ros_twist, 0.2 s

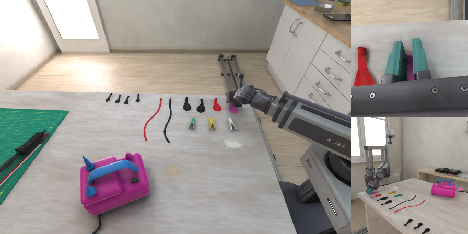R 396 -398 24, 9 -73 -68, -99 -12 0, 12. Base. Camera 631 351 617, 6 -71 -70, -100 -6 -2

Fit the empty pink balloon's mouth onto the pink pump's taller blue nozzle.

twist: {linear: {x: 0.000, y: 0.000, z: 0.071}, angular: {x: 0.00, y: 0.00, z: 0.00}}
gripper: {position: 0.000}
cmd_vel: {linear: {x: 0.000, y: 0.000}, angular: {z: 0.00}}
